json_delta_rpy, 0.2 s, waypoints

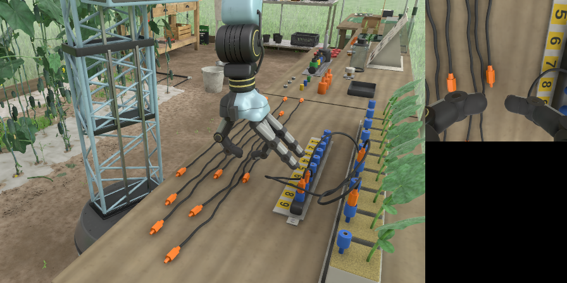R 703 -57 76, 11 6 -99, 92 37 12, 21, tips 0 -24 158, 30 125 157, 0 21 160, -30 125 157. Base. Camera 1194 -621 495, -66 60 -45, 67 74 1

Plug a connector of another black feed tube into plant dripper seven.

{"arm": {"position": {"x": -1.2, "y": 0.0, "z": -20.2}, "rotation": {"roll": -0.3, "pitch": -0.3, "yaw": -0.1}, "thumb": {"thumb_x": 0.0, "thumb_y": -0.5, "thumb_z": 0.3}, "index": {"index_x": 0.0, "index_y": -0.2, "index_z": 0.1}, "middle": {"middle_x": 0.0, "middle_y": 0.4, "middle_z": 0.7}}, "base": {"forward": 0.2, "left": 0.0, "turn_left": 0.0}}
